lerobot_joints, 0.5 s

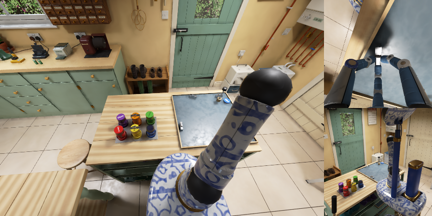R joints 35 30 -15 120 13 31 -60, 322 -292 47, 0 -1 -100, 100 0 0, 14, tips 0 -14 146, 13 8 146, -13 8 146. Torso joints 583. Base. Head -4 50. Camera 17 145 743, 64 -5 -77, -8 -100 0
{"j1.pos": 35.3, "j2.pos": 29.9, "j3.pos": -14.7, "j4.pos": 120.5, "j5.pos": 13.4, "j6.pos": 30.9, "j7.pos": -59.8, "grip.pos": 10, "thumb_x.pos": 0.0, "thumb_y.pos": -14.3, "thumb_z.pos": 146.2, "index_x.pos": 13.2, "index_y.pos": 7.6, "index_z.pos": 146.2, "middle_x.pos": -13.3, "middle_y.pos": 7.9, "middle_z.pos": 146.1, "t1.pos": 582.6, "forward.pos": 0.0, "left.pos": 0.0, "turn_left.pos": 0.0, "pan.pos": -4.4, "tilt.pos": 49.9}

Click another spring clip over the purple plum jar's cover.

{"j1.pos": 32.9, "j2.pos": 25.9, "j3.pos": -16.1, "j4.pos": 121.3, "j5.pos": 11.7, "j6.pos": 34.0, "j7.pos": -57.3, "grip.pos": 0, "thumb_x.pos": 0.0, "thumb_y.pos": -2.6, "thumb_z.pos": 140.7, "index_x.pos": -0.7, "index_y.pos": -0.8, "index_z.pos": 138.7, "middle_x.pos": 0.8, "middle_y.pos": -0.7, "middle_z.pos": 138.5, "t1.pos": 582.6, "forward.pos": 0.0, "left.pos": 0.0, "turn_left.pos": 0.0, "pan.pos": -4.4, "tilt.pos": 49.9}
